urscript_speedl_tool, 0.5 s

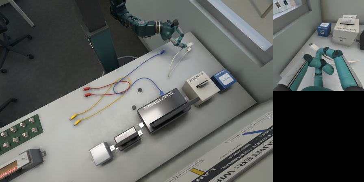R 228 659 529, 79 42 -44, -61 58 -54, 14, tips 0 29 103, 6 4 150, -7 4 153. Base. Camera 798, -4 93 37, 100 5 0

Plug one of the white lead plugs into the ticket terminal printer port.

speedl(in_tool([0.042, 0.079, -0.049, -0.37, 0.53, 0.24]), a=5)
rq_move(230)
set_thumb([0.000, 0.000, 0.000])
set_index([0.000, 0.000, 0.000])
set_middle([0.000, 0.000, 0.000])
set_base([0.000, 0.000, 0.000])
